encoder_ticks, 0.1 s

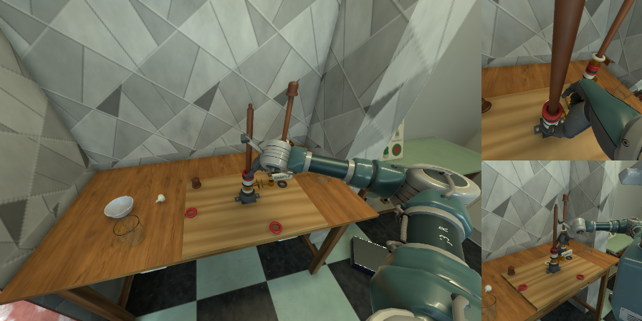R joints 85 73 -86 116 -132 70 -72, 575 -296 194, 34 30 -89, 67 -75 0, 44, tips 16 6 125, 15 87 126, 6 43 71, -10 41 63, -22 40 56. Torso joints 672. Base. Head -25 35. Camera 133 -42 610, 74 -34 -58, -42 -91 0
3012,2879,1075,3367,541,2840,1226,44,16,6,125,15,87,126,6,43,71,-10,41,63,-22,40,56,672,0,0,2048,1767,2452

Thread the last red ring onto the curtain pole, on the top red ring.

3023,2920,1093,3453,551,2900,1262,44,16,6,125,15,87,126,6,44,74,-10,41,65,-22,40,58,672,0,0,2048,1767,2452
